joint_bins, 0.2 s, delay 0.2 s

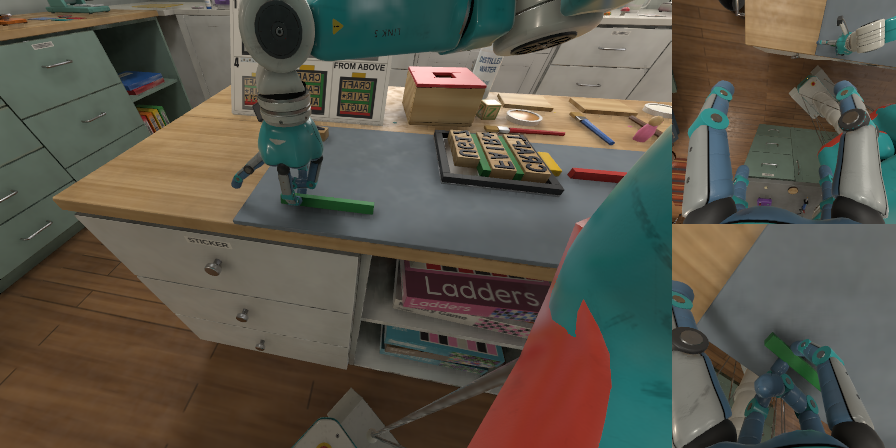R joints 47 47 -59 107 -118 88 26, 404 -213 27, 0 1 -100, -79 -61 0, 68, tips 0 -98 105, 19 0 126, 0 -17 79, -2 0 120. L joints 131 24 -88 34 -55 115 -48, 488 63 540, -1 0 -100, 0 -100 0, 126, tips 0 73 123, 73 0 123, 0 -73 123, -73 0 123. Torso joints 439. Base. Head -42 45. Camera 137 -54 274, 53 -47 -71, -67 -74 0

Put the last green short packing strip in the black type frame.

133 132 133 135 136 135 131 137 128 128 128 128 128 128 128 128 128 128 128 128 128 128 128 128 128 128 128 255 128 128 128 128 128 128 128 128 128 128 128 128 128 128 128 128 128 128
